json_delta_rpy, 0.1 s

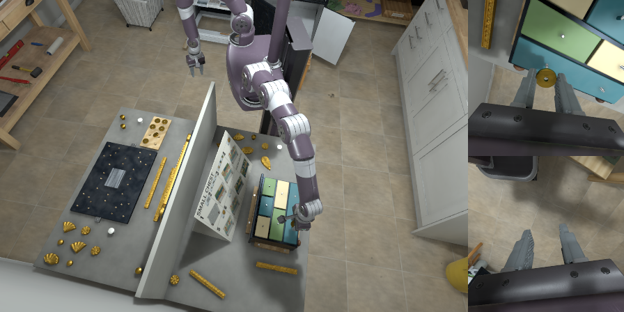R 300 -234 149, 1 0 -100, 96 27 1, 43. L -37 711 171, 0 -1 -100, -11 -99 1, 32. Base. Camera 289 955 1255, -10 -48 -87, -99 15 3

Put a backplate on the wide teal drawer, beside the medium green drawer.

{"left": {"position": {"x": -0.3, "y": 0.3, "z": -1.5}, "grip": 0.29}}
